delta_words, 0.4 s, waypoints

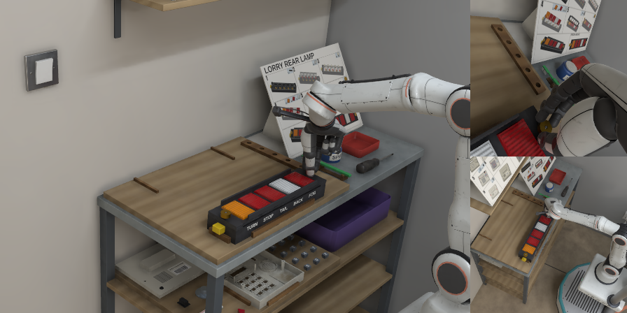R 272 877 1721, 0 100 0, 24 0 97, 13, tips 16 50 176, 35 82 178, 8 87 178, -14 61 79, -31 60 72. Camera 969, 3 45 89, 100 -7 0

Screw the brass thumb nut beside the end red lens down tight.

R right 2 up 1 ccw 8 open 6t500497500i499504500m500503500r500500500l501499500
